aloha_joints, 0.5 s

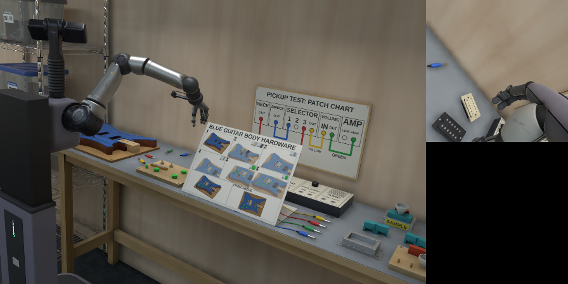R joints 145 -2 -63 93 72 -65 -83, 461 -424 232, 0 0 -100, 100 1 0, 54, tips 13 8 105, 20 74 106, 5 75 105, -9 34 55. Torso joints 774. Base. Camera -936 -1417 655, 80 52 -28, 56 -82 8
[2.522, -0.032, -1.102, 1.621, 1.255, -1.128, -1.451, 0.67, 0.013, 0.008, 0.105, 0.020, 0.074, 0.106, 0.005, 0.075, 0.105, -0.009, 0.034, 0.055, 0.774, 0.000, 0.000, 0.000]

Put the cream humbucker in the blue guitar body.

[2.201, 0.022, -0.959, 1.425, 1.438, -0.812, -1.195, 0.75, 0.013, 0.003, 0.105, 0.020, 0.076, 0.106, 0.005, 0.076, 0.105, -0.009, 0.034, 0.056, 0.774, 0.000, 0.000, 0.000]
